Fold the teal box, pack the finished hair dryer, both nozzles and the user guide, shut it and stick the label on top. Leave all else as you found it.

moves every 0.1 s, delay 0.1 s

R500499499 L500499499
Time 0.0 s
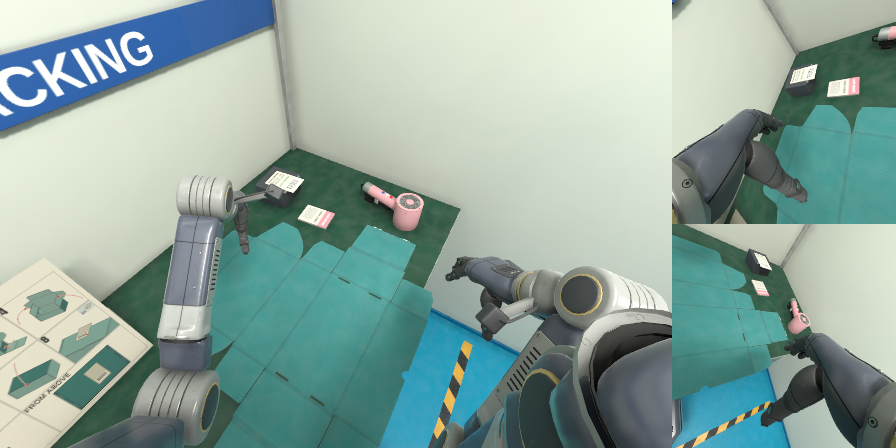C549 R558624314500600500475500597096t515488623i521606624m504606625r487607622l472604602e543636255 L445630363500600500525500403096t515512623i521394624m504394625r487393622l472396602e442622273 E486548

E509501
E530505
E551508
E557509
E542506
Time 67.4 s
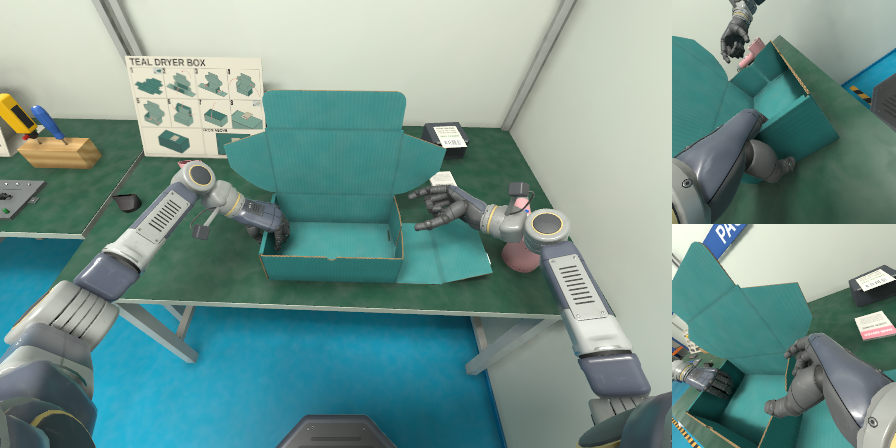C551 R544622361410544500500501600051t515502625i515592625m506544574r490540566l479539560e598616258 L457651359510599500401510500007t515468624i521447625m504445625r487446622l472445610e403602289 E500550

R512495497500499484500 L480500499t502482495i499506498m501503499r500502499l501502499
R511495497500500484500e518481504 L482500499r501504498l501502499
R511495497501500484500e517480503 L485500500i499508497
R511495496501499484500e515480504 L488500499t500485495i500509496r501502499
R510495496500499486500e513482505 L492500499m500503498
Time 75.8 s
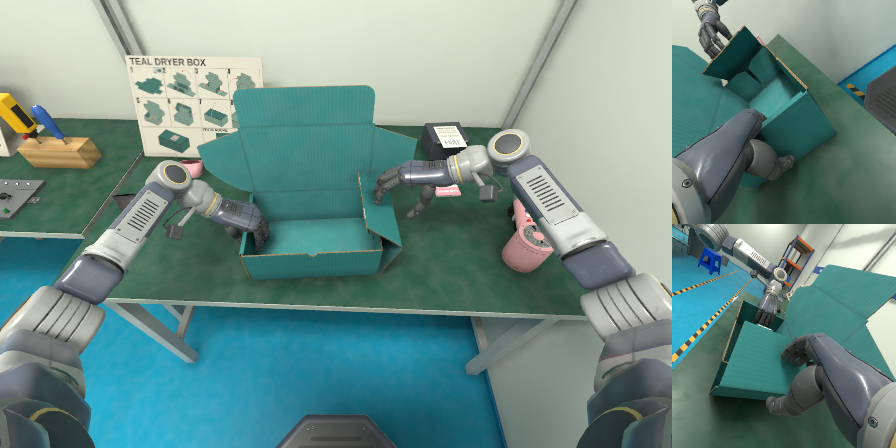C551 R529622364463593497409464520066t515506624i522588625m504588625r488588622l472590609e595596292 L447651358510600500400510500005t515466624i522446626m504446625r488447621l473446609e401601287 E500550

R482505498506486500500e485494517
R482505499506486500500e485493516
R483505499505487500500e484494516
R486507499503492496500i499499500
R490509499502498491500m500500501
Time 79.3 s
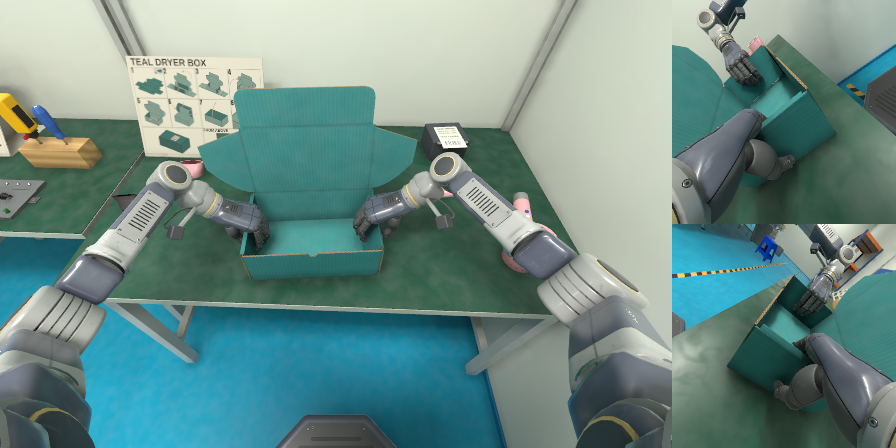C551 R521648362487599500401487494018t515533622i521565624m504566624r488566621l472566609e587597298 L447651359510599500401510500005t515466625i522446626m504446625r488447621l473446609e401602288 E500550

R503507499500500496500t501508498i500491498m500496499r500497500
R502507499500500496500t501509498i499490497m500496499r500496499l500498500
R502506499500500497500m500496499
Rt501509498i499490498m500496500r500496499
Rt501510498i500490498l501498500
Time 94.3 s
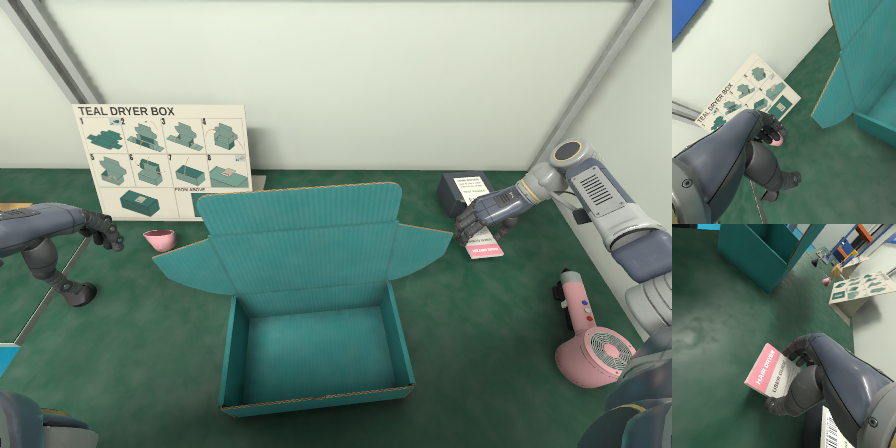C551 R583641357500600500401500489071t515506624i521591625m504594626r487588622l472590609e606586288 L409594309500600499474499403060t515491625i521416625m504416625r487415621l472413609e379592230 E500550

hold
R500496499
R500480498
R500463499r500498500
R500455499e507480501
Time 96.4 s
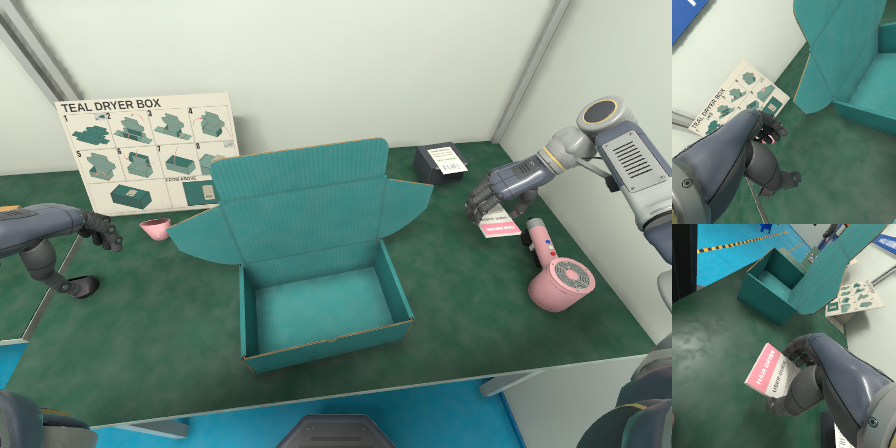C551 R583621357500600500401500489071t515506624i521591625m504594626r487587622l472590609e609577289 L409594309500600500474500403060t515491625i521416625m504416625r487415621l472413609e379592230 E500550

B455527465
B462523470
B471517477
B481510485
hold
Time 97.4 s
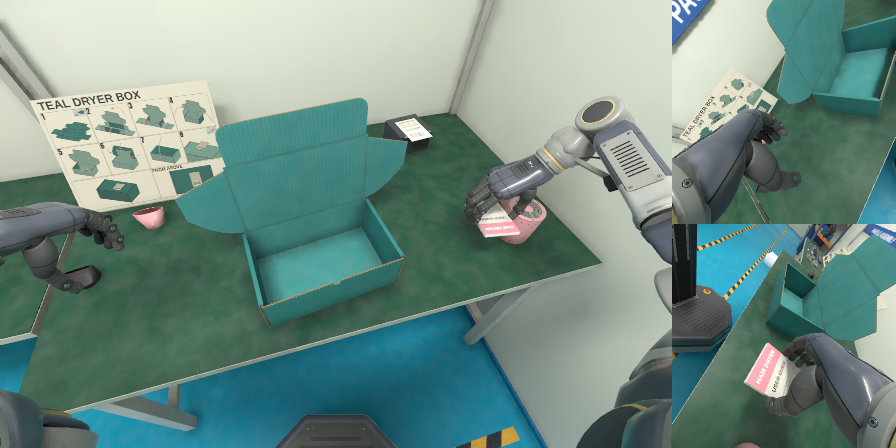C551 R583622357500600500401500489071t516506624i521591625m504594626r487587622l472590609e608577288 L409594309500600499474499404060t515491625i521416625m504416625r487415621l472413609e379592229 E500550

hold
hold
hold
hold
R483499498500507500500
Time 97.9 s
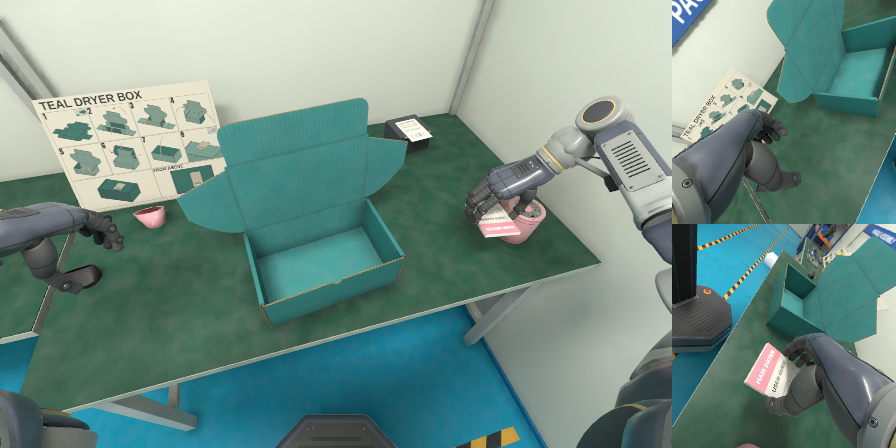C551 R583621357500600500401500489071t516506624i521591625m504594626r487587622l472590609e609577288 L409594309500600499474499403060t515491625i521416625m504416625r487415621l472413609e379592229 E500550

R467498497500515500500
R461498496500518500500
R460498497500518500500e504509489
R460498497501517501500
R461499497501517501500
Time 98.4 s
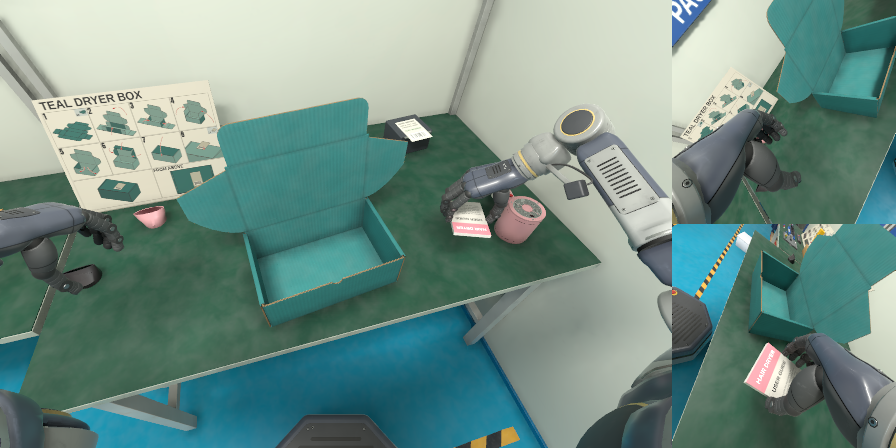C551 R565621356501600500401501517071t516506624i521591625m504594626r487587622l472590609e611584282 L409594309500600499474499403060t515491625i521416625m504416625r487415621l472413609e379592230 E500550

R461499497500518500500
R461499497500518500500e498503501
R461498497500517501500e498500503
R461498497500517501500e496499507
R461499497500518501500e494499510
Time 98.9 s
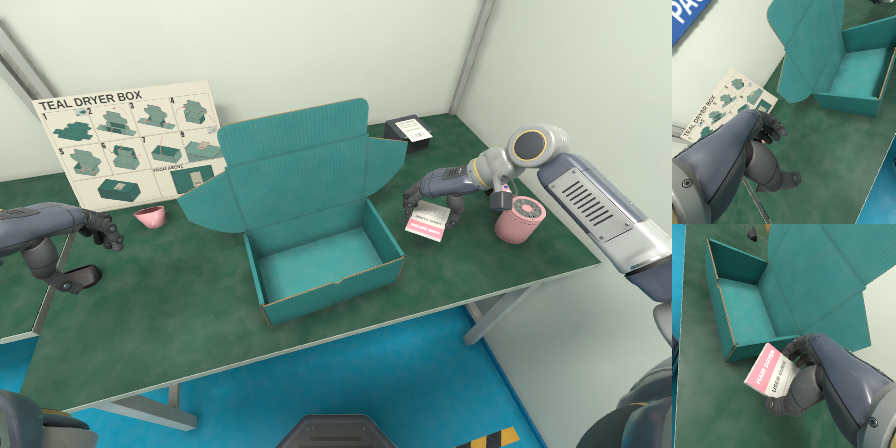C551 R541621355501600500414500551071t516506624i521591625m504594626r487587622l472590609e610585283 L409594309500600499474499403060t515491625i521416625m504416625r487415621l472413609e379592230 E500550

R462499497500518500500e492497514
R462499497500518500500e489497517
R461499497500518501500e485496521
R461499497500518501500
R461499497500518500500
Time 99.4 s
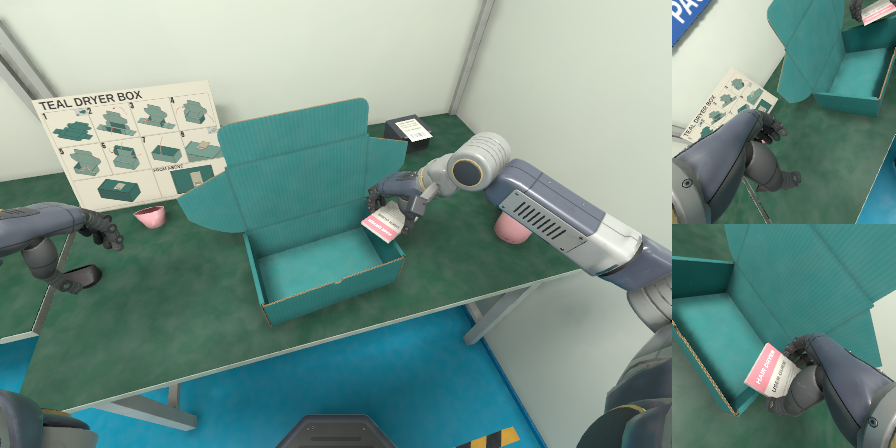C551 R520620354500600500436500577071t516506624i521591625m504594626r487587622l472590609e602583293 L409594309500600499474499403060t515491625i521416625m504416625r487415621l472413609e379592230 E500550

R462499497500517500500
R462500497500517500500
R466508497500516500500e467501523
R472519498500514501500e471507515
R484530498500508501500e483514504
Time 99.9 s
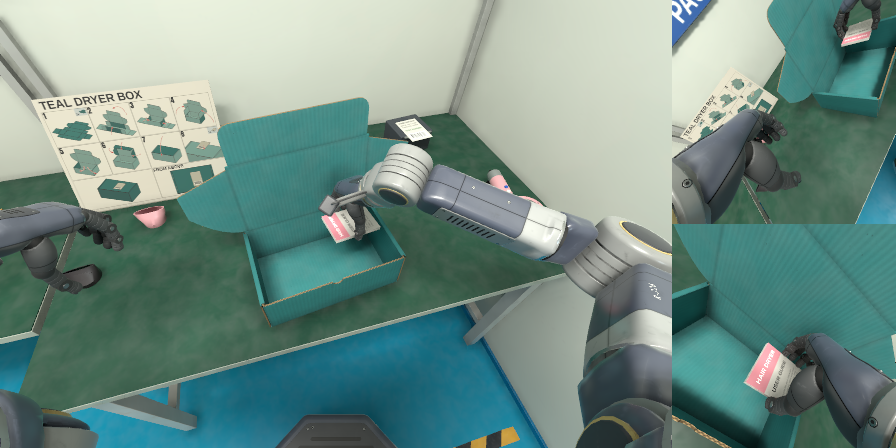C551 R502623353501600500460500592071t516506624i521591625m504594626r487587622l472590609e586585306 L409594309500600499474499403060t515491625i521416625m504416625r487415621l472413609e380592230 E500550

R496538498e494518495
R501541499e499520491
R502541499e498520491
R501538499e498518491
R501533499e497515492
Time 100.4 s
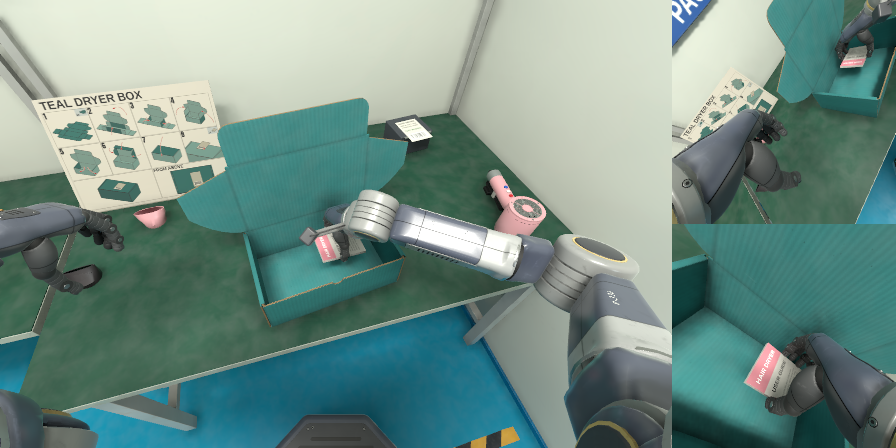C551 R499647353500600500464500593071t516506624i521591625m504594626r487587622l472590609e584595302 L409594309500600499474499403060t515491625i521416625m504416625r487415621l472413609e379592230 E500550

R501526499e497511494
R501518499
R501509499
hold
hold
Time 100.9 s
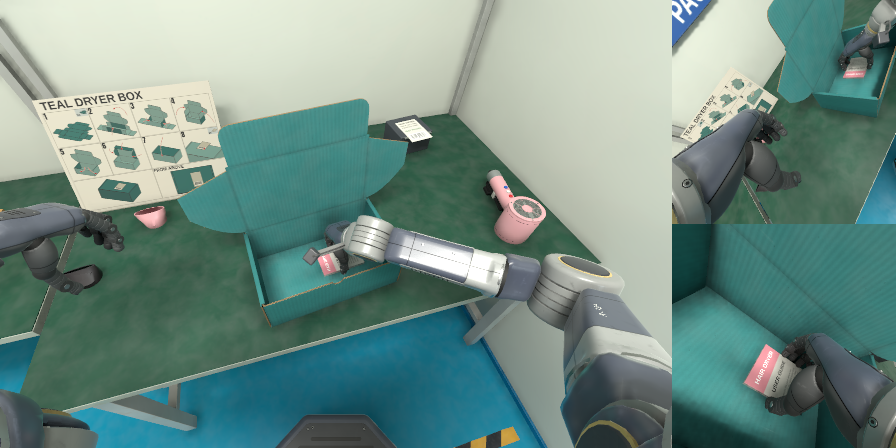C551 R499655353500600501464499593071t516506625i521590625m504594626r487587621l472590609e583599300 L409595310500600500474499403060t515491625i521416625m504416625r487415621l472413609e380592230 E500550

hold
Rt500506500i500495500 L495504510500495500500t500508500i500492500m500492500r500492500l500496499
Rt500501500i500501500 L489508521500490500500t500516500i500484500m500483500r500484500l500489497
R501502499t500498500i500502500m500502500r500502500l500501499 L488509525500488500500t500516499i500487500m500484500r500485500l500489496
R501499499t500497500i500503500m500503500r500503500l500503499 L488509525500488500500t501510499i500493500
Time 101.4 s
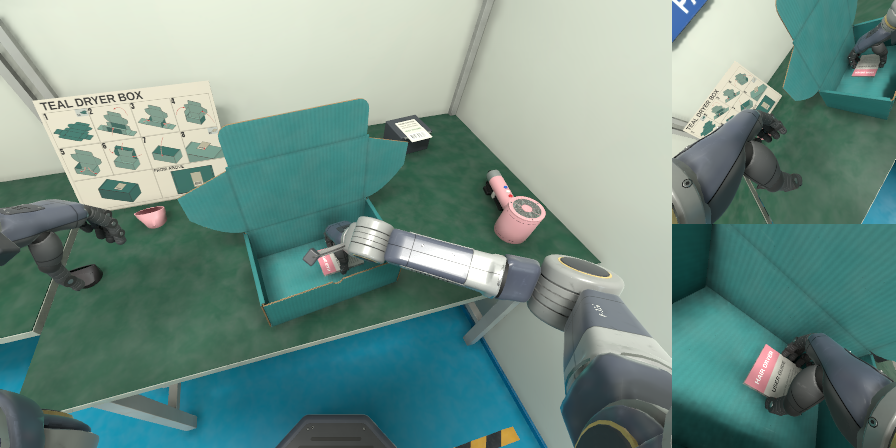C551 R499655353500600501464499593073t516505624i521592625m504594626r488586621l472590609e583599300 L405598317500600499486499401087t514505625i521402626m504402625r487401622l472404607e379593234 E500550

R501490499t500496500i500503500m500505500r500505500l500505498 L488509524501488501500i500497500l500495498
R501477499t500491500i500507500m500508500r500512500l499510496 L488509524501488501500l500498499
R501463499t499489500i500506501m500508500r500513500l499509496e503483510 L488509524501489500500l500499500e498497514
R501454499m500503500e503477512 L488509523500489500500l500499500
R500449499i500503500r500504500l500504498e501476512 L488508523500488501500
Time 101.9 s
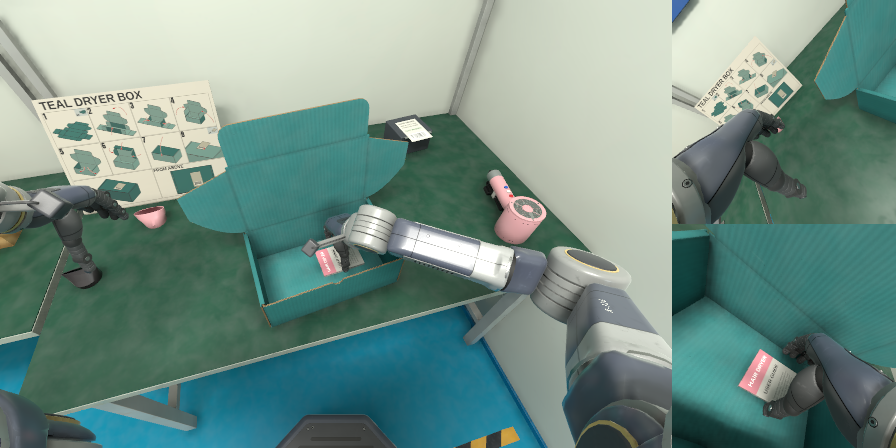C551 R499643353500600500464500593092t515494625i521600626m504603626r487600621l472598606e584592303 L398603329501600499506499400094t515508624i521399625m504399625r487399622l472400605e378591241 E500550

R502450498e502477510 L488509524501488501500
R514458497i500501500e510480503 L488509524501488501500
R527467496m500499499e521485494 L488509524501488500500
R539478494500501500500e530492483 L489508523501489500500
R547487493e535498474 L489508523500489501500
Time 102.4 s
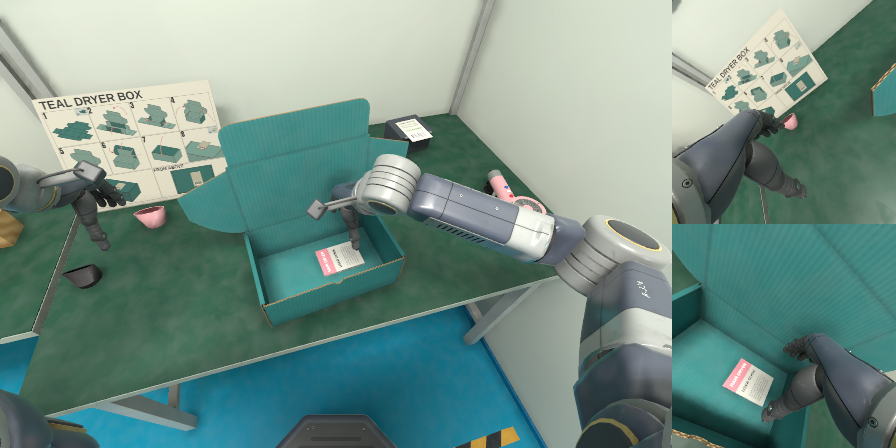C551 R507620351500600500464500593094t515492624i521602626m504601625r487602621l472601604e593583302 L391608343501600500528499404094t515508624i521399625m504399625r487399622l473401605e378590251 E500550

R550491492e536499469 L488508524500488501500
R550491492e533499467 L487509524501488501500
R549490493e530499465 L487509524501488500500
R549491493e527498463 L488509524500488500500
R549492492e524498462 L488509524500489501500
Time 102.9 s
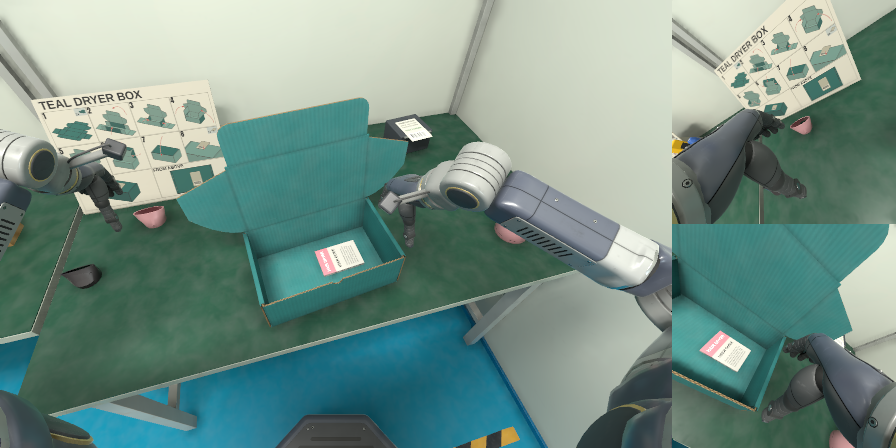C551 R536615347500600500465500594094t515492624i521601626m504601625r487602621l472601604e611582282 L383614359501600499551499414094t515508624i521399625m504399625r487399622l473401605e379589264 E500550

R548491490500501500500e521499461 L488509523501489501500
R547492486e518500459 L487509523501488500500
R546494482500501500500 L487509524501488500500
R543495476500502500500 L487509524501488501500
R540496471 L487510524500489501500
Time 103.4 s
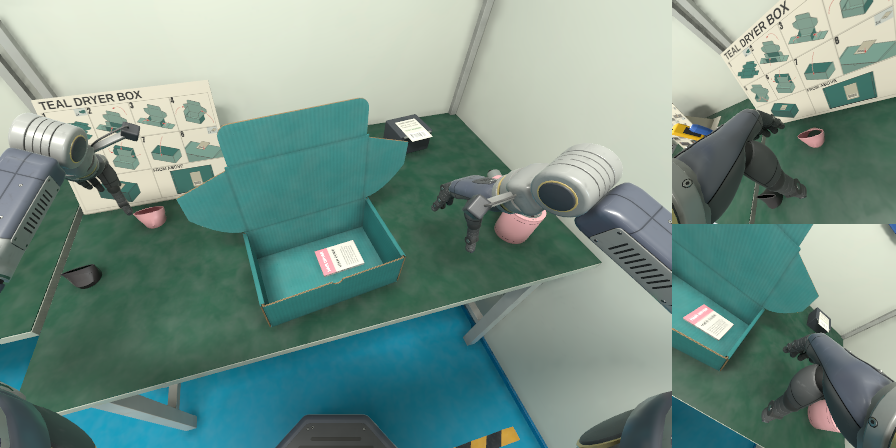C551 R560611341500600501466499594094t515492624i521601626m504601625r487602621l472601604e621583257 L376619371501600500568499426094t515508624i521399625m504399625r487399622l473401605e383586277 E500550

R536498466499502499500e504503451 L488512523500489500500
R533500462499503500500e499504447 L489514522501489500500
R530501459500503500500e493507445 L491519517501491501500
R527501459500503500500e488508447 L493522511501494501500
R521500467 L496519505
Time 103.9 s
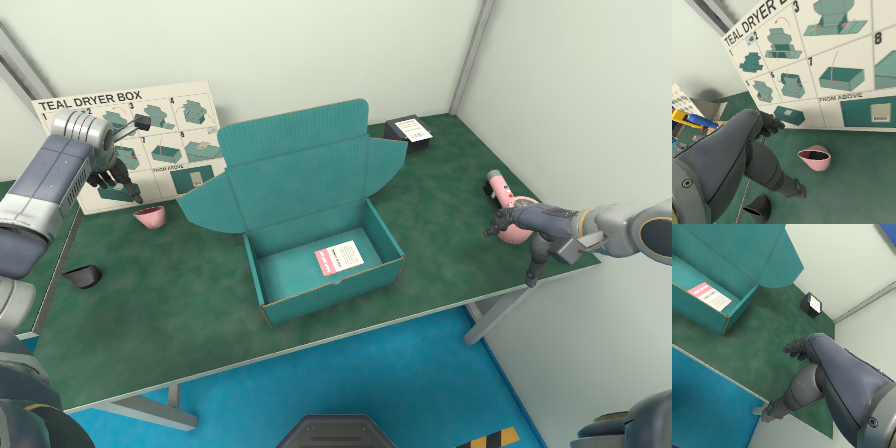C551 R580611319500600501471499596094t515492624i521601626m504601625r487602621l472601604e618588227 L369629383500600500581500441094t515508624i521399625m504399625r487399622l473401605e390585288 E500550

R515500477499501500500e489508476 L499514501
R512500483499501499500e481536494 L500512499
R512500483500502499500e469557509 L500512499
R510501485e471547511 L500510499
R505501491499501500500e486521507
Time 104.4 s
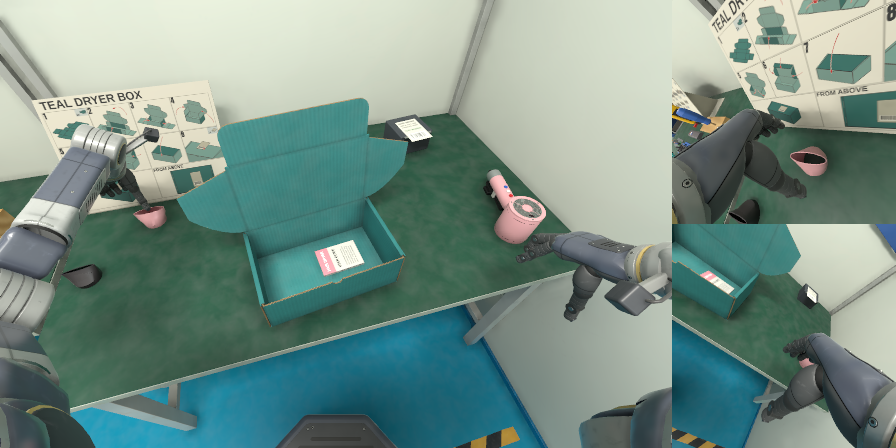C551 R587611308500600501474499596094t515492624i521601626m504601625r487602621l472601604e605606222 L369636384500600500581500441094t515508624i521399625m504399625r487399622l473401605e392588289 E500550

hold
hold
hold
hold
hold
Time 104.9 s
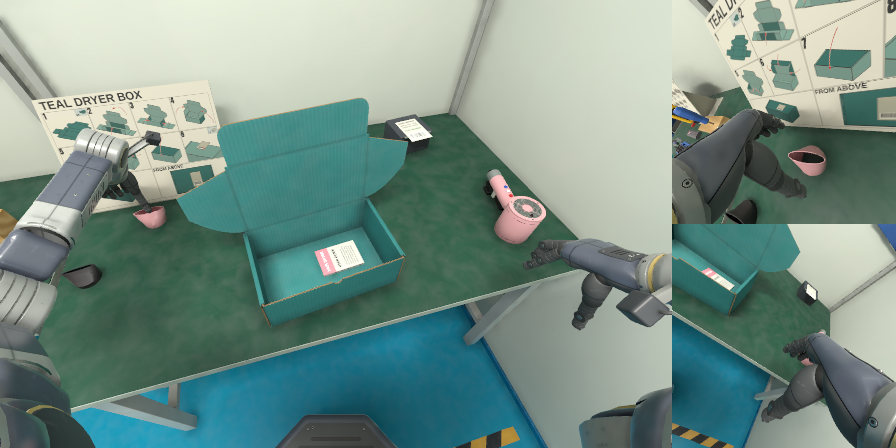C551 R587611308500600500474500597094t515492624i521601626m504601625r487602621l472601604e605607223 L369636384500600500581500441094t515508624i521399625m504399625r487399622l473401605e392588288 E500550

hold
R500500500
L501498500
hold
L500499499
L500501499
L506509501
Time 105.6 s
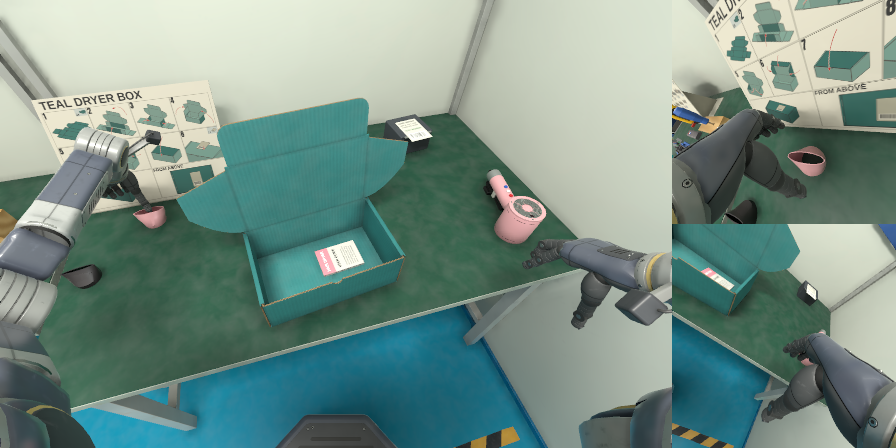C551 R587611308500600500474500597094t515492624i521601626m504601625r487602621l472601604e605607223 L369636384500600500581500441094t515508624i521399625m504399625r487399622l473401605e392588289 E500550

L512519504
L510529503
L504534500
L501529499e507507503
L500522499
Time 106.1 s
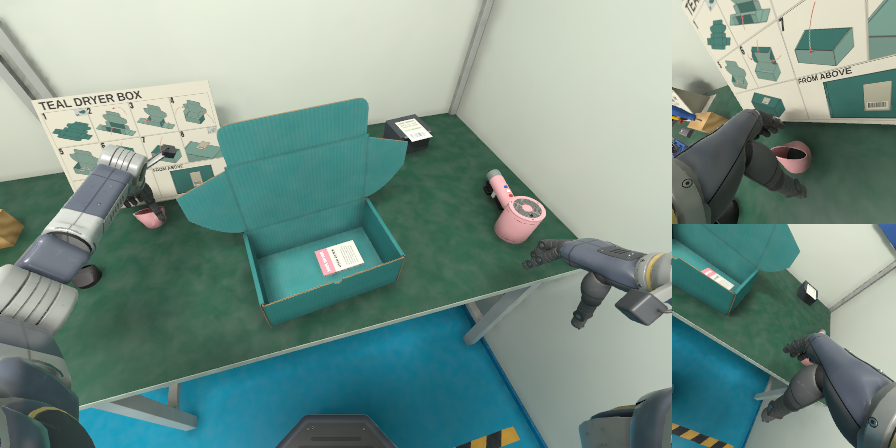C551 R587611308500600500474500597094t515492624i521601626m504601625r487602621l472601604e605607223 L373651385500600500581500441094t515508624i521399625m504399625r487399622l473401605e397593290 E500550

L500512499
hold
hold
Lt500495500i500503500m500504500r500503500l500503502
Lt500493500i500505500m500506500r500505500l500505502
Lr500505500
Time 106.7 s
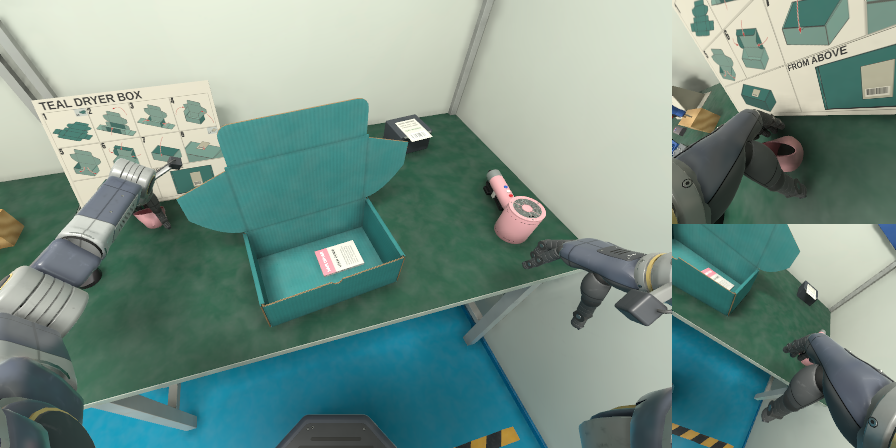C551 R587611308500600500474500597094t515492624i521601626m504601625r487602621l472601604e605607223 L373655386500600500581500441089t516505624i521401626m504401625r487400622l473402606e397594291 E500550

Lt499494500i500504500m500505500r500505500l500501501
Lt499493500i500504500m500505500r500505500l500506502
Lt500493500i500504500m500505500r500505500l500511502
Lt500493500i500504500m500505500r500505500l500505502
Lt500494500i500504500m500505500r500505500l499503500
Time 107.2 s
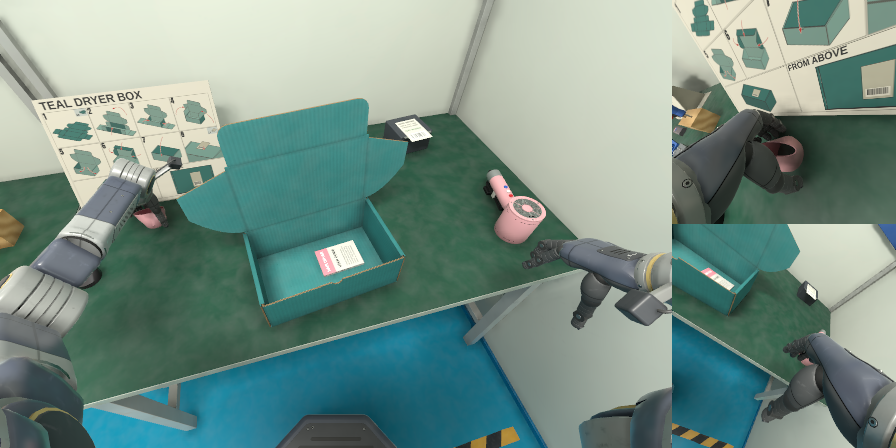C551 R587611308500600500474500597094t515492624i521601626m504601625r487602621l472601604e605607223 L373655386500600500581500441070t515494624i521408626m504410625r487409621l473414610e397594291 E500550

Lt500494500i500504500m500505500r500505500l500503499
Lt500495500i500504500m500505500r500505500l500504500
Lt500495500i500504500m500505500r500505500l500503500
Lt500496500i500504500m500505500r500505500l500505500
Lt500496500i500504500m500505500r500505500l500504500
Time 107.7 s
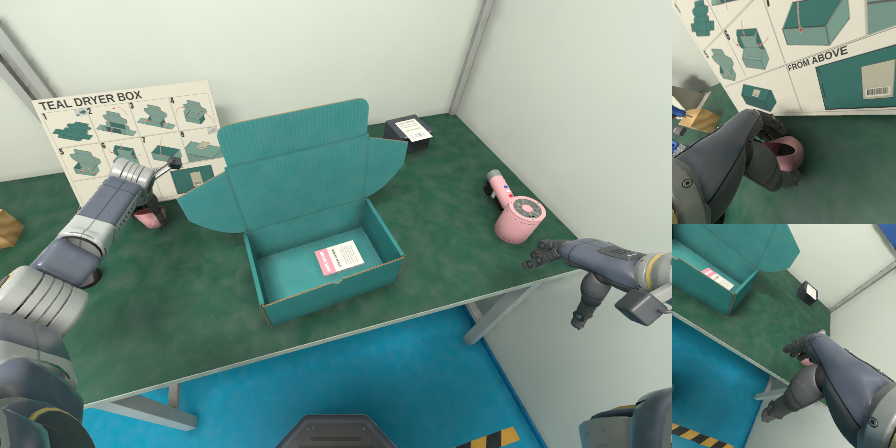C551 R587611308500600500474500597094t515492624i521601626m504601625r487602621l472601604e605607223 L373655386500600500581500441056t515487624i521415626m504417625r487417621l473418610e397594291 E500550

Lt500501500i500505500m500500501r500505500l500503500
Lm500499500r500505500l500504500
Li500505500r500505500
Li500505500r500505500l500504500
Li500501500r500505500l500504500
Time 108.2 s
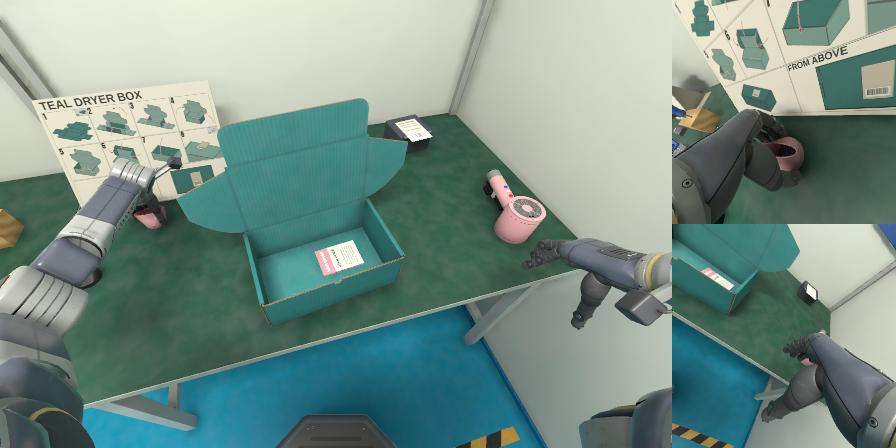C551 R587611308500600500474500597094t515492624i521601626m504601625r487602621l472601604e605607223 L373655386500600500581500441055t515488624i521420626m504417625r487423622l473424609e397594291 E500550

Lt500494500m500501500r500499500l500497500
Lt500489500i500502500m500503500
Lt500486499i500505499r500499500
L500499499t500489499i500507499m500503499r500503500
L500497499t500489499i500509499m500505499l500501500
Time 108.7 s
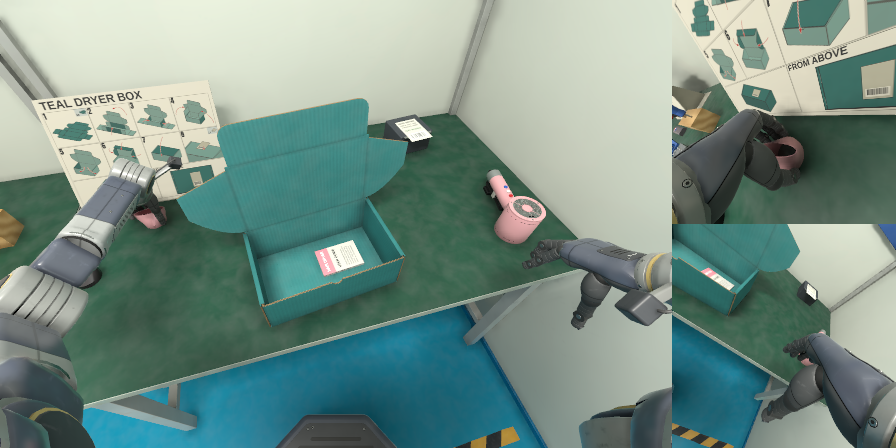C551 R587611308500600500474500597094t515492624i521601626m504601625r487602621l472601604e605607223 L373655386500600500581500441052t515486624i521420625m504418625r487423622l473422609e397594291 E500550

L500489499
L500479499r501503499
L500468499t500488499m500503500r501503499
L500462499
L500473499
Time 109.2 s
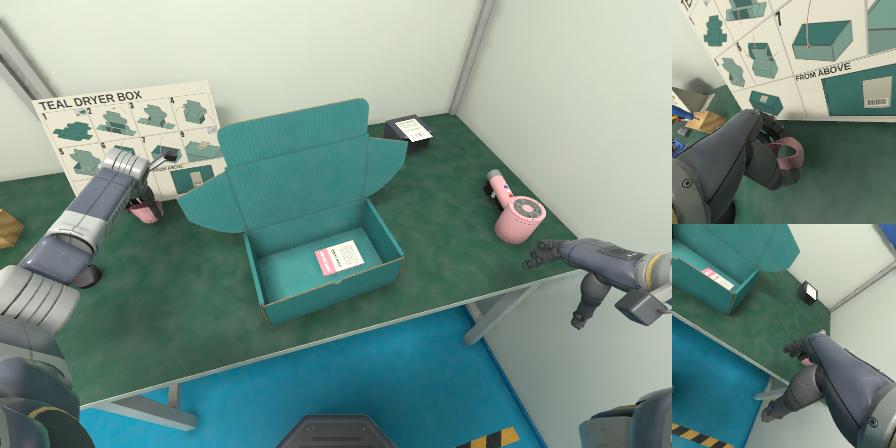C551 R587611308500600500474500597094t515492624i521601626m504601625r487602621l472601604e605607223 L372644385500600501581501441051t515487625i521421625m504419625r488425621l473423609e394590290 E500550

hold
L500499499
hold
L500497499
L500479499e495488503
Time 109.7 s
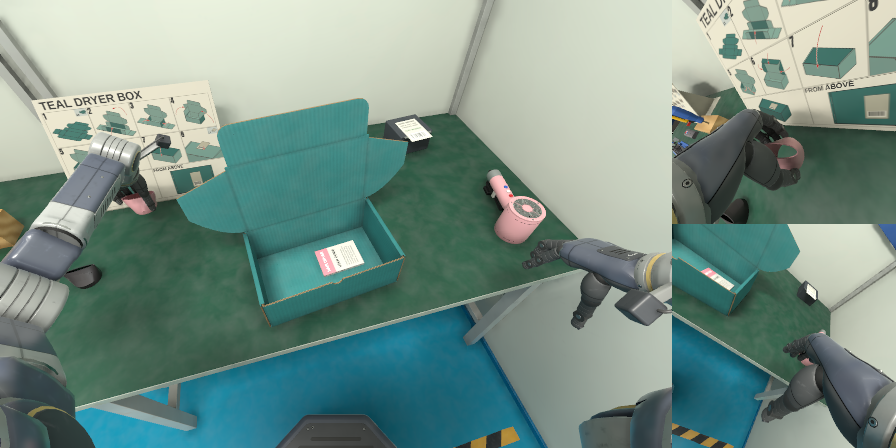C551 R587611308500600500474500597094t515492624i521601626m504601625r487602621l472601604e605607223 L373639385500600500581500441051t515487625i521422625m504419625r488425621l473423609e394589290 E500550

L500457499
L500447499500502500500
L501446499499504500500
L501446498499507500500
L502447497500511500500t501487498i499506499r500502500e491476498
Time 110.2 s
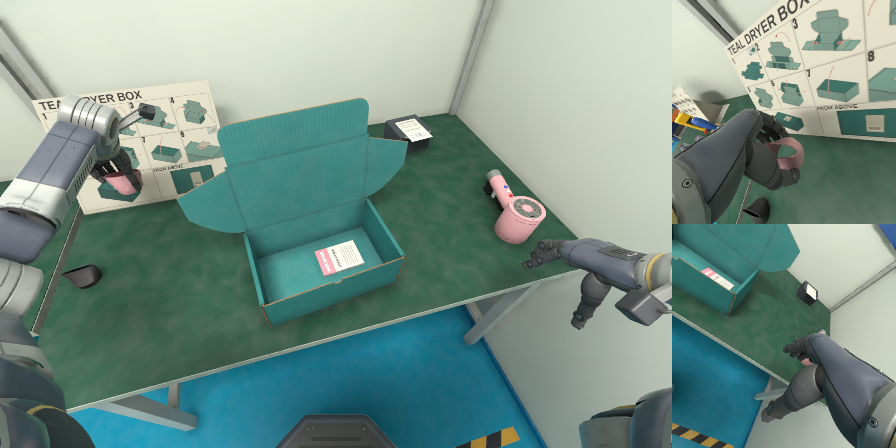C551 R587611308500600500474500597094t515492624i521601626m504601625r487602621l472601604e605607223 L373615386500600500578500438051t515487625i521422625m504419625r488425621l473423609e390578291 E500550

L506454488500514500500e486481489
L512462477500517500500
L518473467500518499500
L522483461500518499500
L525492457500518500500
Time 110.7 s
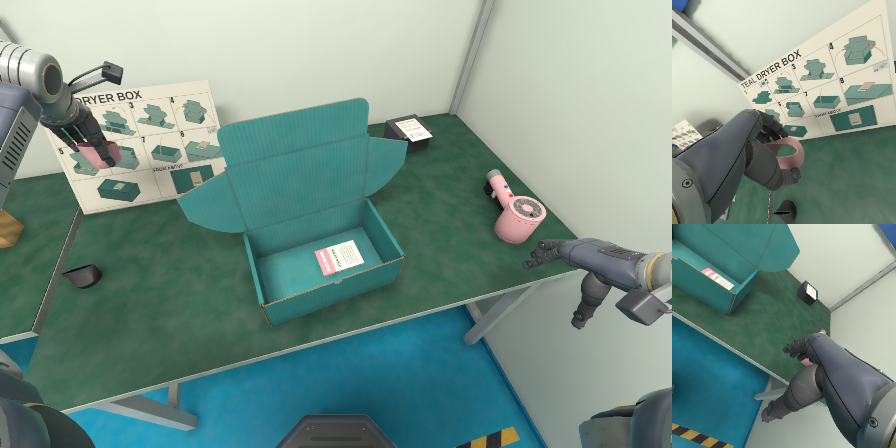C551 R587611308500600500474500597094t515492624i521601626m504601625r487602621l472601604e605607224 L380594372500600500554500416051t516486624i521421625m504419625r487424622l473423609e381575279 E500550

L526497454500518500500e488515466
L527499453499518499500e490515465
L527500453499517499500e494516468
L528501454499517499500t499488499e496516469
L528501454499517499500e498515470
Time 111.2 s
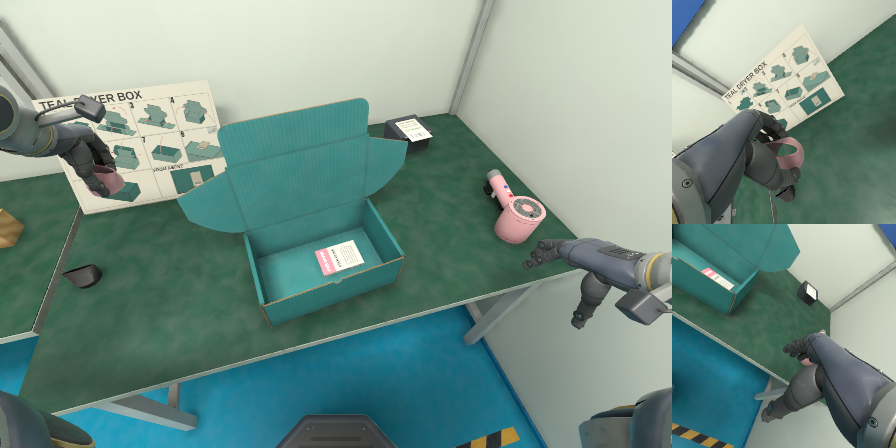C551 R587611308500600500474500597094t515492624i521601626m504601625r487602621l472601604e605607224 L395593347499600500523501403051t516486624i521421625m504419625r487424622l473423609e376584260 E500550

L530500456500518499500e501515473
L534500459500518499500e502513478
L539500465499518499500
L544500471499518499500
L548500481499518499500
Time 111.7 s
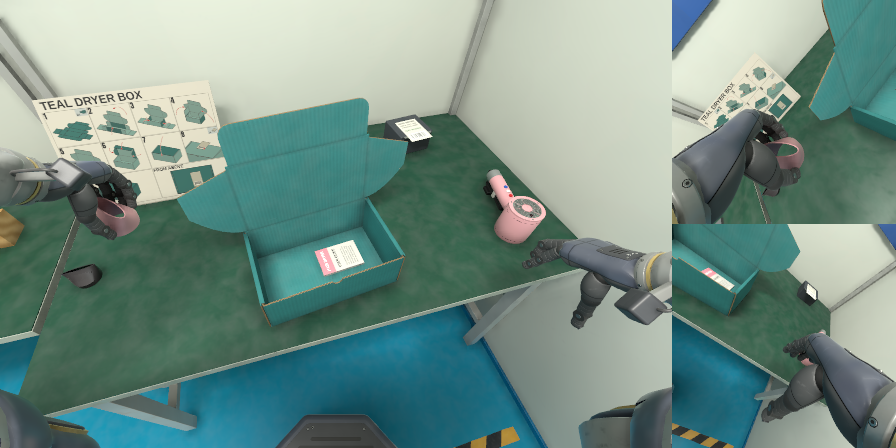C551 R587611308500600500474500597094t515492624i521601626m504601625r487602621l472601604e605607224 L412593329499600500492500400051t516486625i521421625m504419625r487424622l473423609e377590251 E500550

L551500489499517499500e502498519
L553500497500515499500t498488498m501503499e502493528
L553500503500514499500e505492536
L553500506500514499500e510491542
L552499508500513500500e512489544
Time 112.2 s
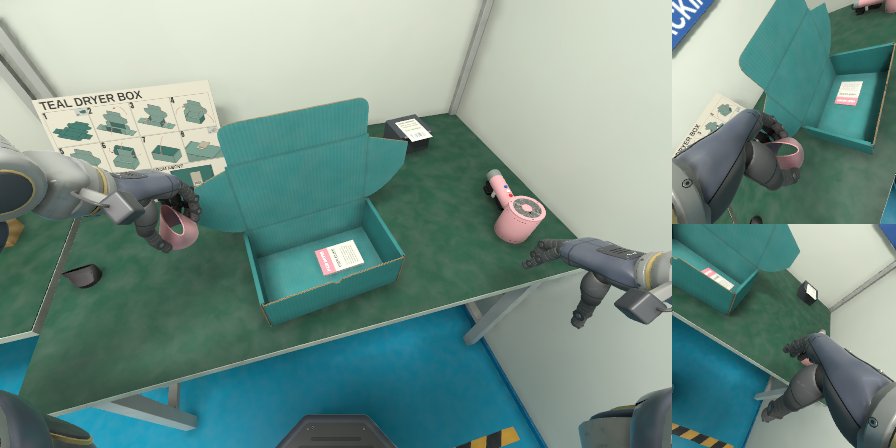C551 R587611308500600500474500597094t515492624i521601626m504601625r487602621l472601604e605607224 L441594326500600500463500407050t515485624i521422625m504419625r487424622l473423609e380587268 E500550

L552499508500513499500e516489544
L552499508500513499500e519490543
L551499509501513499500e524490541
R500499499 L551499509501512500500e527490540
L551500508500512500500e531491538
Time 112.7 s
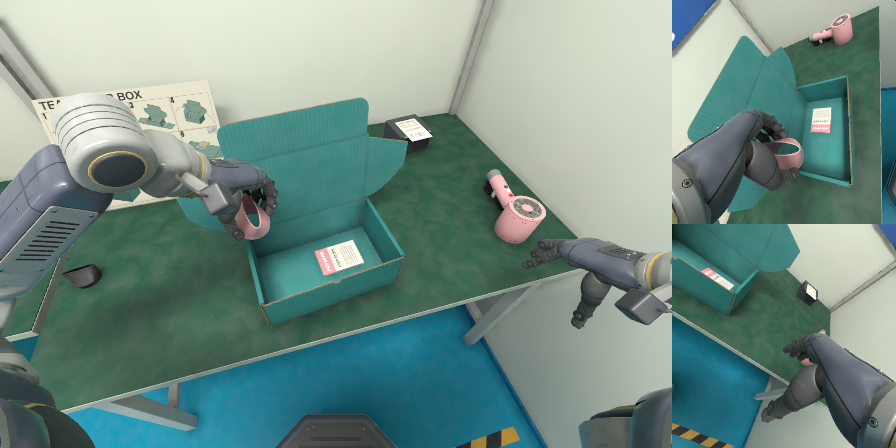C551 R587611308500600500474500597094t515492624i521601626m504601625r487602621l472601604e605607224 L470593331500600500441500420050t515485624i521422625m504419625r487424622l473423609e391581292 E500550

L551500508500513499500e533492534
L551501508501514499500e534493530
L551504508501514499500e536494527
L548511507500515499500
L544520507500516499500
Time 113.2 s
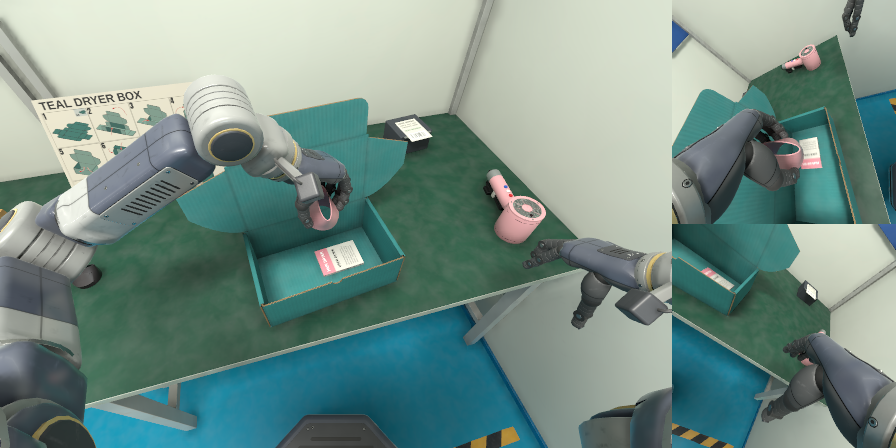C551 R587611308500600500474500597094t515492624i521601626m504601625r487602621l472601604e605607224 L498595336500600500422500438050t515485624i521422625m504419625r487424622l473423609e410577308 E500550

L531533505501516499500
L515544502501515500500
L504549500500512499500e499527489
L500549499500509499500e496525487
L498547499501505499500t500489499i501505500e497525486
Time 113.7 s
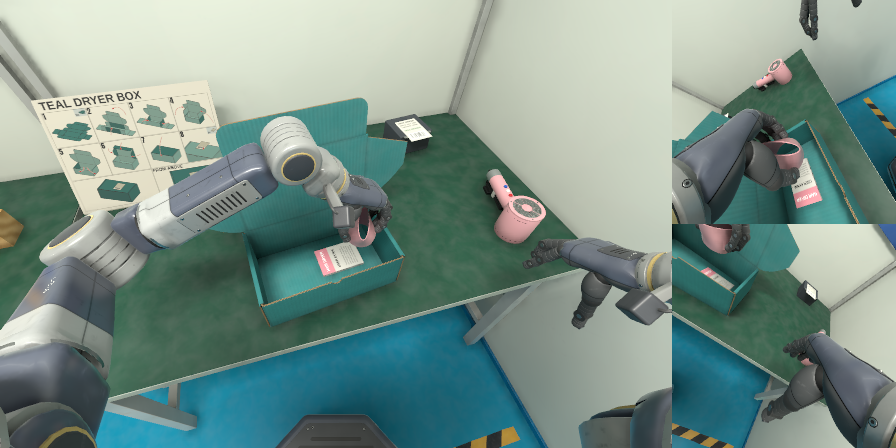C551 R587611308500600500474500597094t515492624i521601626m504601625r487602621l472601604e605607224 L510619338500600499407500462050t515485624i521422625m504419625r487424622l473423609e415590306 E500550

L498545499e498524486
L499543499e500521487
L499542499500500500500
L499541499
L499538499
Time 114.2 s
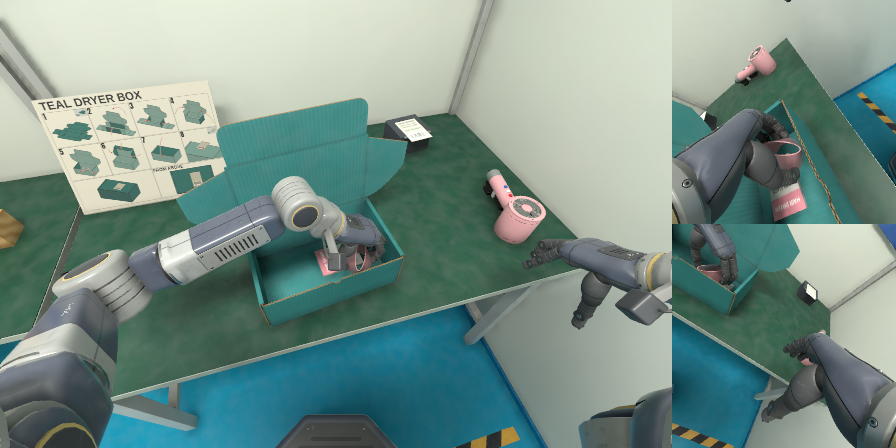C551 R587611308500600500474500597094t515492624i521601626m504601625r487602621l472601604e605607224 L510642338500600500407500464050t515485624i522423625m504419625r487424622l473423609e415602298 E500550

L499529499
L499519499
L499510499t501488499
hold
hold
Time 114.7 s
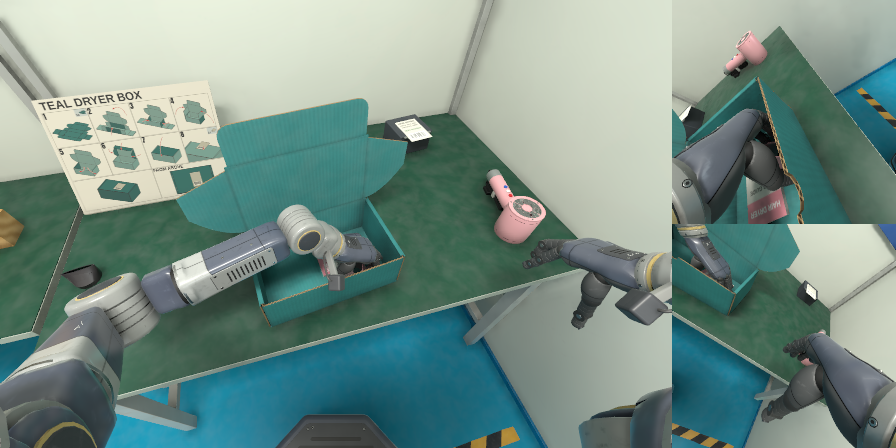C551 R587611308500600500474500597094t515492624i521601626m504601625r487602621l472601604e605607224 L510653339501600500407501464050t515486624i522422625m504419625r487424622l473423609e416606295 E500550

hold
Lt500493499i499503500m500502500r500502500
Lt500499500i500501500m500501500r500501500
Lt500501500i500499500m500499500r500498500l500498500
L499500499t500502500i500497500m500497500r500497500l500497500
